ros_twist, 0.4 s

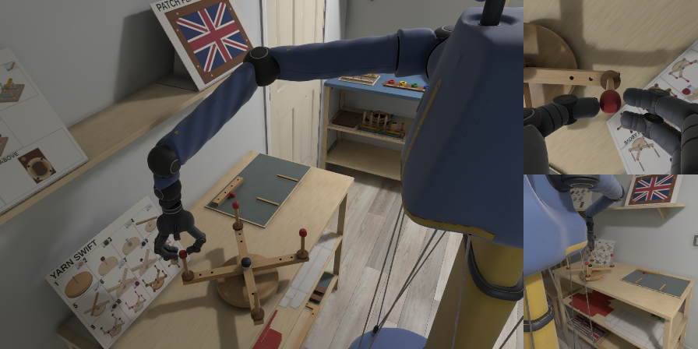R 809 241 196, -1 2 -100, 89 46 0, 24, tips 0 -24 159, 15 23 160, -15 23 160. Base. Camera 282 994 1112, 25 -78 -58, -96 -28 -4

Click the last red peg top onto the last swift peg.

twist: {linear: {x: -0.004, y: 0.000, z: 0.098}, angular: {x: 0.00, y: 0.00, z: 0.00}}
gripper: {position: 0.024}
thumb: {thumb_x: 0.000, thumb_y: 0.000, thumb_z: 0.000}
index: {index_x: 0.000, index_y: 0.000, index_z: 0.000}
middle: {middle_x: 0.000, middle_y: 0.000, middle_z: 0.000}
cmd_vel: {linear: {x: 0.000, y: 0.000}, angular: {z: 0.000}}
